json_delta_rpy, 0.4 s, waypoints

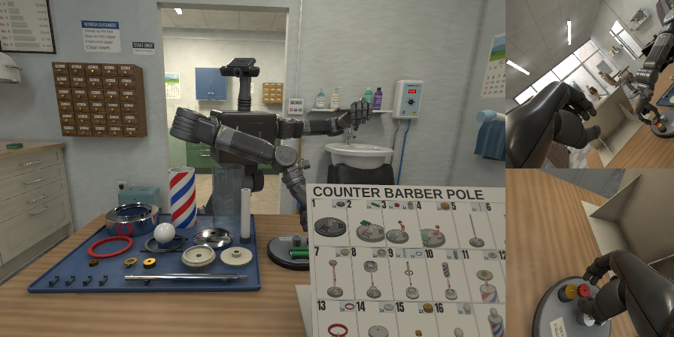R 603 -48 74, 0 -1 -100, 94 35 0, 29, tips 15 25 124, 24 69 125, 6 69 125, -10 41 65, -21 39 59. L 443 269 365, 48 -51 -71, -39 60 -69, 16, tips 15 -31 124, 21 -62 125, 4 -62 126, -12 -62 122, -28 -65 109. Base. Camera 1103 -506 397, -87 45 -22, 46 89 2

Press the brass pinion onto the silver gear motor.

{"right": {"position": {"x": -4.9, "y": -15.1, "z": 42.7}, "rotation": {"roll": -0.1, "pitch": 0.0, "yaw": -2.8}, "grip": 0.32, "thumb": {"thumb_x": 0.1, "thumb_y": -0.2, "thumb_z": 0.0}, "index": {"index_x": 0.0, "index_y": 1.0, "index_z": 0.0}, "middle": {"middle_x": 0.0, "middle_y": 1.0, "middle_z": 0.0}, "ring": {"ring_x": -0.1, "ring_y": -0.1, "ring_z": -0.1}, "little": {"little_x": 0.2, "little_y": -0.2, "little_z": 0.1}}, "left": {"position": {"x": -0.2, "y": 0.2, "z": 0.1}, "rotation": {"roll": 0.0, "pitch": -0.1, "yaw": 0.0}, "thumb": {"thumb_x": 0.1, "thumb_y": 0.0, "thumb_z": 0.0}, "index": {"index_x": 0.0, "index_y": -0.5, "index_z": 0.1}, "middle": {"middle_x": 0.0, "middle_y": -0.2, "middle_z": 0.1}, "ring": {"ring_x": 0.0, "ring_y": 0.1, "ring_z": 0.0}, "little": {"little_x": 0.0, "little_y": -0.3, "little_z": 0.1}}}
